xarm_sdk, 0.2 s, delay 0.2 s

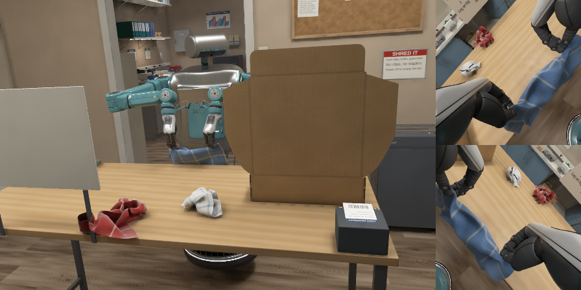R 407 -78 100, -30 -4 -95, 94 13 -30, 0, tips 15 50 120, 22 52 125, 4 54 124. L 405 109 101, -30 4 -95, -94 14 31, 0, tips 18 -45 122, 20 -58 125, 4 -55 124. Base. Camera 1922 568 536, -93 -27 -27, -26 96 -7
right.set_servo_cartesian([406.9, -78.3, 100.3, -162.4, 0.0, 97.7])
right.set_gripper_position(0)
right.move_thumb(14.9, 49.9, 120.2)
right.move_index(22.1, 52.4, 124.8)
right.move_middle(4.3, 53.6, 124.2)
left.set_servo_cartesian([404.6, 108.6, 100.7, 162.2, -0.4, -98.1])
left.set_gripper_position(0)
left.move_thumb(17.7, -44.6, 121.6)
left.move_index(19.8, -58.0, 125.4)
left.move_middle(3.6, -54.9, 124.2)
base.move(0.0, 0.0, 0.0)

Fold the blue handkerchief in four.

right.set_servo_cartesian([442.5, -78.1, 90.3, -159.6, -0.1, 97.6])
right.move_thumb(20.0, 73.9, 105.9)
right.move_index(19.1, 30.6, 113.2)
right.move_middle(5.1, 43.9, 118.7)
left.set_servo_cartesian([440.1, 109.4, 90.8, 159.2, -0.6, -98.0])
left.move_thumb(19.7, -72.3, 106.2)
left.move_index(19.7, -31.9, 112.5)
left.move_middle(5.2, -44.9, 118.8)
base.move(0.1, -0.3, 0.0)
